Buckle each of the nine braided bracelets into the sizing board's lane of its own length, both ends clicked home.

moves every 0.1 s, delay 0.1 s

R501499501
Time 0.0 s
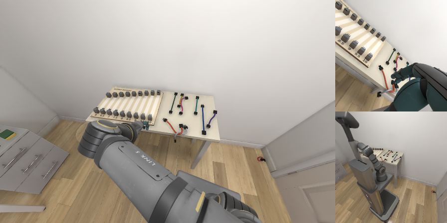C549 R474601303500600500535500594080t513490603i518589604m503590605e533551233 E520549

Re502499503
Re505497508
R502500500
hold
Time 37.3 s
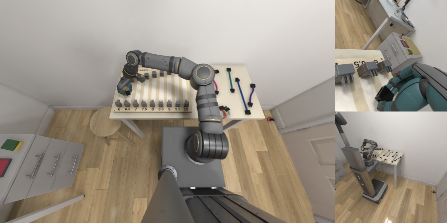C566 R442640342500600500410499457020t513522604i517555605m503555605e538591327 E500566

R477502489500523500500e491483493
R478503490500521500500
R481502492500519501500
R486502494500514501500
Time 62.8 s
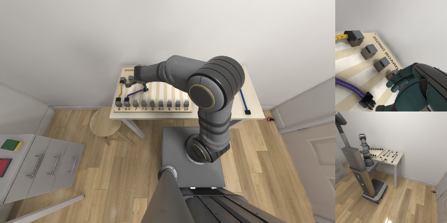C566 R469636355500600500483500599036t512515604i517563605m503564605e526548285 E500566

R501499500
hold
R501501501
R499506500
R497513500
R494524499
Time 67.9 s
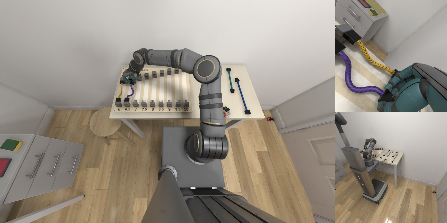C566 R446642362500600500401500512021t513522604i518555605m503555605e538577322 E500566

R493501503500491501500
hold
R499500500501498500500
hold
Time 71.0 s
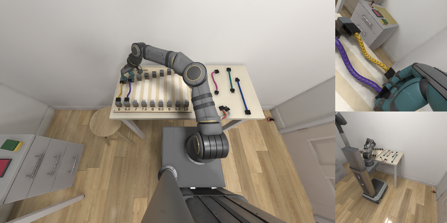C566 R443642369501600500400501495020t518523604i519556606m504555605e530588325 E500566

Rt499519493i498485495m500493497
Rt500507498i499495498m500497499
Rt500499500i501500500m500501500
Rt500499500i501501500
Rt500499500i501502500m500502500
Rt500498500i500502500m500503500
Rt500496500i500504500m500504500
hold
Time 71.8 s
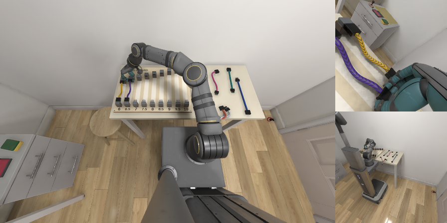C566 R443642369501600500400501495025t518520604i519558606m504558605e530588325 E500566

Rt500498500m500504500
hold
R500498500t499498500i500503500m500507500
R500494500t497498500m500508500
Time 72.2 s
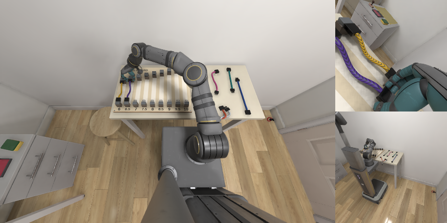C566 R443642369501600500400501495030t518517604i519561606m504559605e530588325 E500566

R500488500t496498500i499502500m500509501
R503477499
R506466498t498499500m500499500
R511461497m500497500e511485496
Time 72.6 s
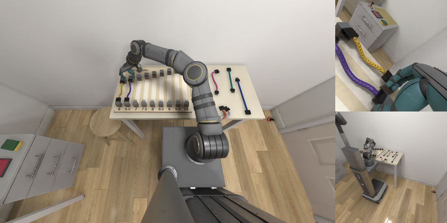C566 R443638369501600500400501495038t514515604i518564606m504568605e530586325 E500566

R513463495t499500500m500496500e513485496
R513471496
R510480496
R506489498
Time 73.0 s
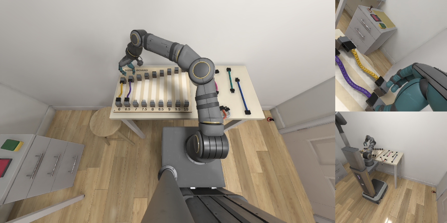C566 R447626367501600500400501495036t513515604i518564606m504564605e534581323 E500566

hold
hold
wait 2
R503501500500501499500
R509503502500504497500
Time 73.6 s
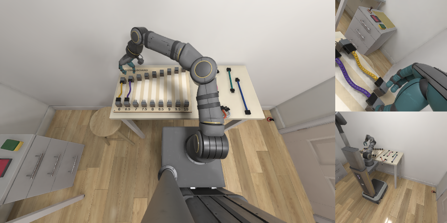C566 R448624367501600500400501495036t513515604i518564606m504563605e535580323 E500566

R519506505501510493500
R532510510501517488500e509479489
R548513514501524484500e511471484
R565516519502532481500e513466478
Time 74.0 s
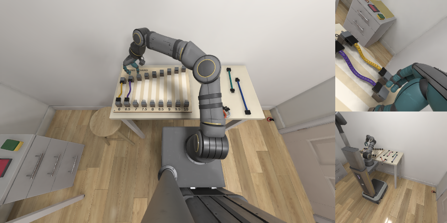C566 R455627369510599500401510508036t513515604i518564606m504563605e537577321 E500566

R586516523503540479500e515462472
R606514525504549479500e515459465
R627508524505556480500e514458458
R645500516507563483500e512458451
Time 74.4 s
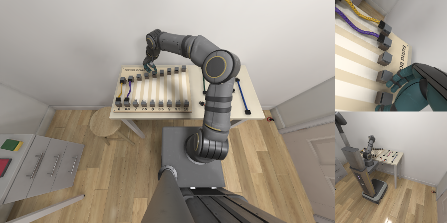C566 R485632376532595493421531553036t513515604i518564606m504563605e542564312 E500566

R657491504510568487500e510461445
R663482488514572492500e506464440
R660475471517572496500e502470438
R649471455519571500500e497476438
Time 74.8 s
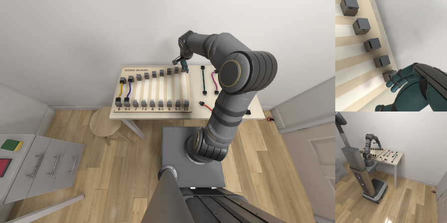C566 R538630376532592477488528595036t513515604i518564606m504563605e546550295 E500566

R632471442520567503500
R611474435521561505500
R589479434520553506500
R568485440518545506500
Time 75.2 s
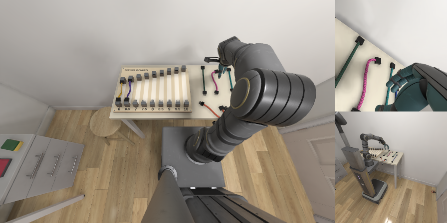C566 R577621360513597481552510585036t513515604i518564606m504563605e544543274 E500566

R548490451515535505500
R531494465511524504500e494500477
R517497480506514502500
hold
